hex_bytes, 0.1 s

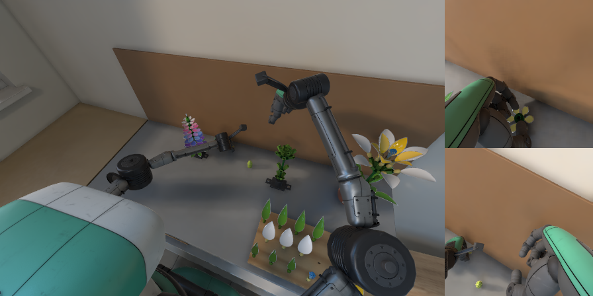R 115 442 491, -30 95 9, 26 0 96, 11, tips 17 28 106, 17 66 108, 6 43 74, -10 40 66, -21 39 59. L -37 758 639, 28 95 14, 48 0 -88, 10, tips 18 -29 107, 18 -65 108, 7 -44 74, -10 -41 66, -21 -39 60. Base. Camera 761, -7 76 64, 100 10 0

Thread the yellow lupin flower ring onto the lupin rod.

800800800800800800E08800800800800800800800800800800800800800800800800800800800800800F3B80080080080380D7F8800800800800800800800800800800800800
